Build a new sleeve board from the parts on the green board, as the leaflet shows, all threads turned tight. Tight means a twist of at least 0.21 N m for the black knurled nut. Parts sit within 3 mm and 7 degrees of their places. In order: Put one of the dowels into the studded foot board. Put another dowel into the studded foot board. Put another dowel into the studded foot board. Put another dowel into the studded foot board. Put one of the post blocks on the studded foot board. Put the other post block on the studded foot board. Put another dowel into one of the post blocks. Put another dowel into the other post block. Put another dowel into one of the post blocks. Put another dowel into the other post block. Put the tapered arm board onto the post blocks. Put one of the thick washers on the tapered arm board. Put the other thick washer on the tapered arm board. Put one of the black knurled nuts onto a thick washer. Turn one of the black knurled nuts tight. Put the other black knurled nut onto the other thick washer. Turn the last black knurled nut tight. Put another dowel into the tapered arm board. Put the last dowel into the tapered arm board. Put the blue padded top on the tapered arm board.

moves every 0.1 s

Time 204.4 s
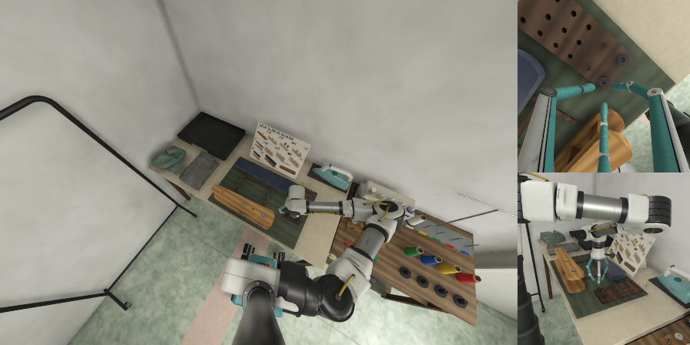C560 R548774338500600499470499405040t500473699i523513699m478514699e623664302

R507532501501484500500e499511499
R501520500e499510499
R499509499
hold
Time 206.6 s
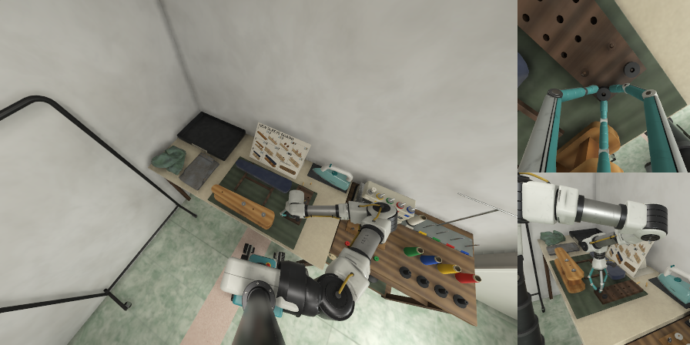C560 R549786338499600500479500402024t500482700i516509700m484510700e622671302

Rt500507498i491495497m508495497
Rt500512496i485491494m515491494
Rt500515495i482489493m518489493
R499492499500499499500t500514495i483489493m518490493
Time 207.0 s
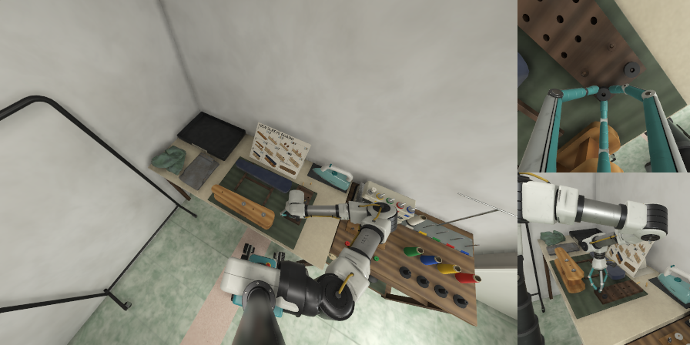C560 R549786338499600500479500402022t500483700i514509700m485509699e622671302

R499481499
R496466500500494500500i484488493
R491452500500486500500
R483443502500478500500
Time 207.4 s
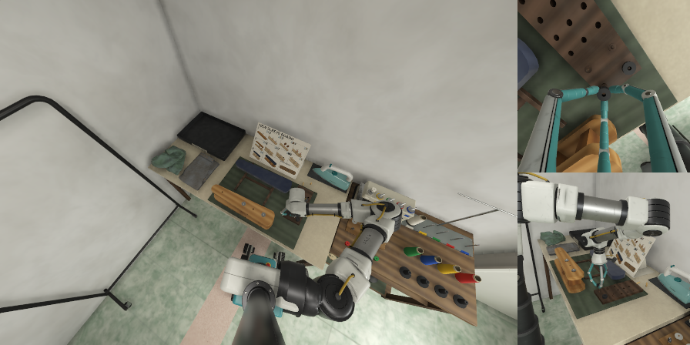C560 R548777338500600500485500401021t500484699i514509700m485510699e623665302

R473441504500474500500
R462444505499472500500e481461523
R454450506499471500500
R447455507499471499500
